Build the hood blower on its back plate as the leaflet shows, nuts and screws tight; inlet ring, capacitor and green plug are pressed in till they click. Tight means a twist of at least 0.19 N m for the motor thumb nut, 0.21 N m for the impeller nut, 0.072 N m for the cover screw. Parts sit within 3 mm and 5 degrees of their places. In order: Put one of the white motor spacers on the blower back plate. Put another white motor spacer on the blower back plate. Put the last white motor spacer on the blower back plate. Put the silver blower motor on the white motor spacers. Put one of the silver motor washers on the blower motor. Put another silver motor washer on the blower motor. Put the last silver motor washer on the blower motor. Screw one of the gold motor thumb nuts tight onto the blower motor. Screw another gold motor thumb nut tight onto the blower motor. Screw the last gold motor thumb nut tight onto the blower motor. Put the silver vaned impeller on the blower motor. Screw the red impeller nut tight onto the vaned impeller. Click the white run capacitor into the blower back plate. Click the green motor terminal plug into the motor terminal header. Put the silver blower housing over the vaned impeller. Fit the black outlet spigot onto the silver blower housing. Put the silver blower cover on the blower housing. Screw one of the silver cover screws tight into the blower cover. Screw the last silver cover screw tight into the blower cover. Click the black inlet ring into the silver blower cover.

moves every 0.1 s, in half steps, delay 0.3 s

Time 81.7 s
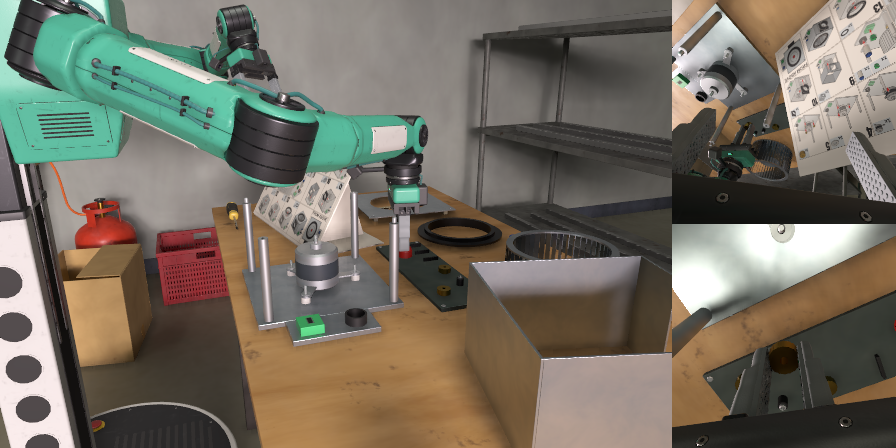C517 R524583490501600500498500600022e473518411 L456522567532588465553514584110e402499668

R401454461500470502500
R401454461500468502500
R402460461500468502500
R412496464500472502500
R428536469498478502500
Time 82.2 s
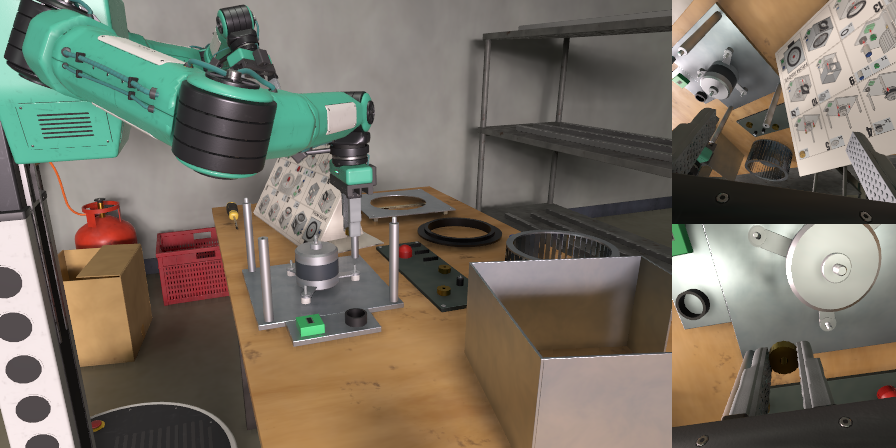C517 R499571479501600500470500596022e462511393 L456522567532588465553514584110e402499668

R457568481498486502500
R482580495
R496568500
R498546500
R498522500
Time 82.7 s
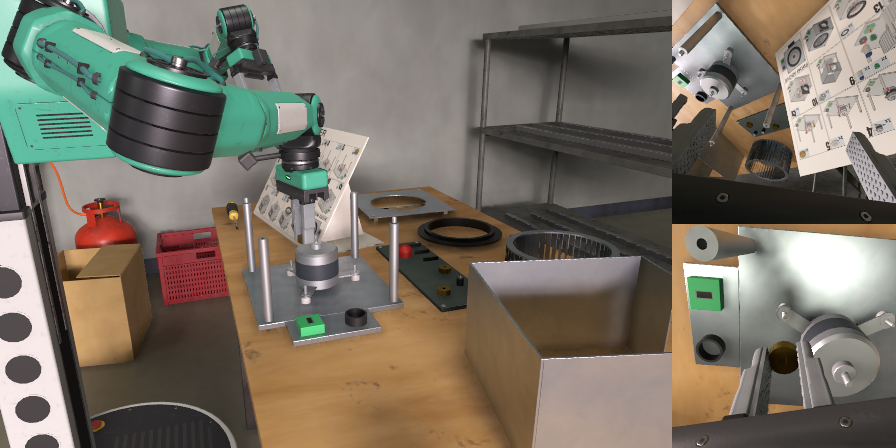C517 R480575471501600500450501587022e452508382 L456522567532588465553514584110e402499668

hold
hold
hold
R498508500502500498500
R498520500
